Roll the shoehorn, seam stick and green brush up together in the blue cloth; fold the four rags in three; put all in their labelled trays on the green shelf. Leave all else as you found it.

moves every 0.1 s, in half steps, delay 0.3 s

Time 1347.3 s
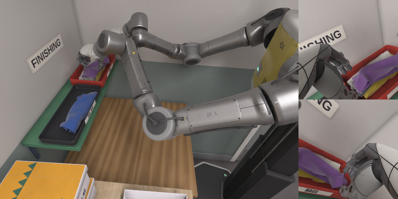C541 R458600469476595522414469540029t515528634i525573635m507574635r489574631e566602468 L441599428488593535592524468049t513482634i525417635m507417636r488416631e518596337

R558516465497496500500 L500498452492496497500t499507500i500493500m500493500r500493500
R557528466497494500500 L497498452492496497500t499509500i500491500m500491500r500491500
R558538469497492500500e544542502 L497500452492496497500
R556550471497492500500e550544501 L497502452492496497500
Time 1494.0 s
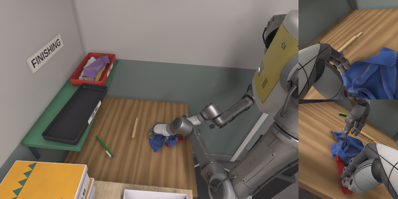C541 R566711412492599486401493509000t518546633i526556636m506552634r489555631e674642450 L526704404502599510593502462057t513486634i525412636m506412636r488412631e574641306

L501516498e496500505
L501518498
L501518498
L503520500
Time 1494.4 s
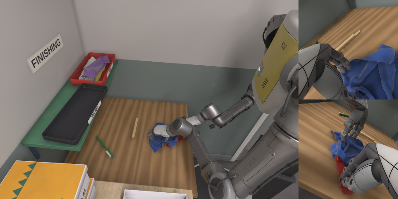C541 R566711412492599486401493509000t518546633i526556636m506552634r489555631e674642450 L526707405503599510592501461057t513486634i525412636m506412636r488412631e574641307

hold
L501504498
hold
hold
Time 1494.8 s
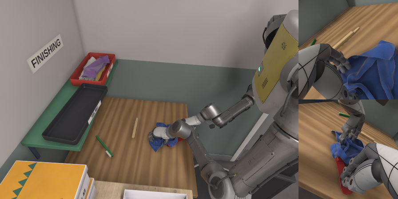C541 R566711412492599486401493509000t518546633i526556636m506552634r489555631e674642450 L526711405503599510592501461057t513486634i525412636m506412636r488412631e574642308

hold
hold
L501502498500500500500
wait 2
Lt500501500
Lt500499500m500501500
Lt501496500i500504500m500504500r500504500
Lt500493500m500502500r500505500
L501500498500500503500t501482498i500509499m500505499r500505500
Lt502472494i499515497m500508498r500504500
L503500500t502473493i499516497m500510498r500505500
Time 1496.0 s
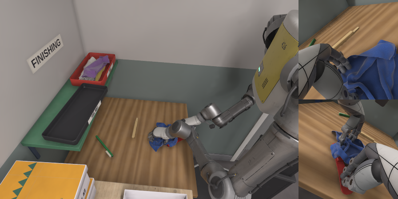C541 R566711412492599486401493509000t518546633i526556636m506552634r489555631e674642450 L526712405503599510592501461055t513485634i525413636m506413635r488413631e574642308

L503500500503500502500t501481494i499513497m500510499r500507500
Lt500489496i500509498m500509499r500508500
L501498498500498503500t499493499i500507499m500507500r500507500
L500498500500498503500t499494499i500506499m500506499r500506500
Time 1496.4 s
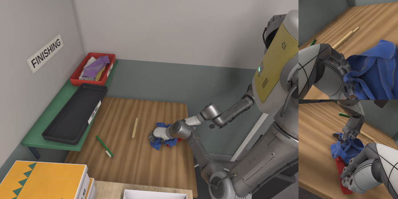C541 R566711412492599486401493509000t518546633i526556636m506552634r489555631e674642450 L526712405502599510592502461017t517459630i524429633m506422634r488420631e575642308

L502500501502500504500t499493498i499507498m500505499r500506500
Lt499491497i499509498m500505499r500505500
L501498498500500503500t499491497m500504500r500504500
L501498498500500503500t500490496i499510497m500504500r500503500
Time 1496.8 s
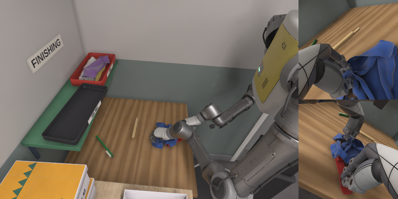C541 R566711412492599486401493509000t518546633i526556636m506552634r489555631e674642450 L526712405500599511592504462001t519451628i524435633m506432633r488429631e576642308

L501498498502500504500t500489495i499512496m500505499r500503500
Lt500489495r500503500
Lt500488495m500504499
L503500500500500503500t500488495i498513496m500504499r500502500
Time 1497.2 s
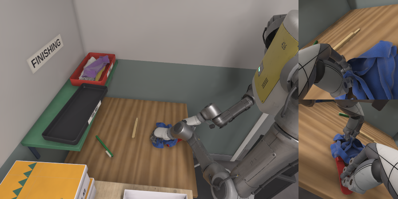C541 R566711412492599486401493509000t518546633i526556636m506552634r489555631e674642450 L526712405498599512592506462000t519450629i524435634m506435633r488435631e577642307

Lt500487495m500505499
Lt500487494r500502500
Lt500486494i498514495m499505498r500502500
Lt501485494i498515495m499506498
